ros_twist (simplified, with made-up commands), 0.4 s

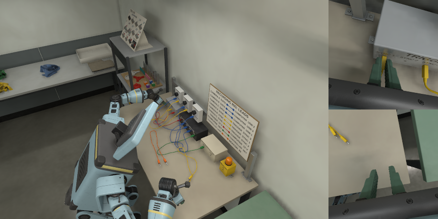R 417 -307 145, 33 9 -94, 26 -97 0, 25. L 538 701 48, 63 17 -76, 25 -97 0, 9. Base. Camera 249 -933 1310, 13 77 -63, 98 -20 -4

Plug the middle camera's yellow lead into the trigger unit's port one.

right_twist: {linear: {x: 0.000, y: 0.000, z: 0.000}, angular: {x: 0.00, y: 0.00, z: 0.00}}
right_gripper: {position: 0.025}
left_twist: {linear: {x: -0.001, y: 0.002, z: 0.000}, angular: {x: -0.01, y: 0.02, z: 0.00}}
left_gripper: {position: 0.025}
cmd_vel: {linear: {x: 0.000, y: 0.000}, angular: {z: 0.000}}
